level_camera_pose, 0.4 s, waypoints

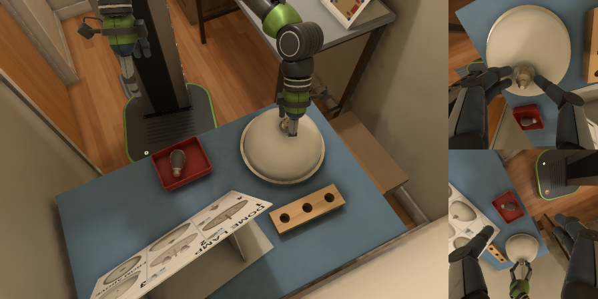R -217 538 481, 0 100 0, -3 0 100, 100, tips 0 -59 146, 12 58 147, -12 58 147. L 131 718 452, -1 100 8, 2 8 -100, 35, tips 0 26 146, 12 -26 146, -12 -26 146. Base. Camera 868, -5 89 46, 100 5 0
R446634370500600500497500600100t500500500i500500500m500500500 L533680363499600508502508400035t500500500i500500500m500500500 B500500500

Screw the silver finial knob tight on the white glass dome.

L533680362499600507513507401035t500501499
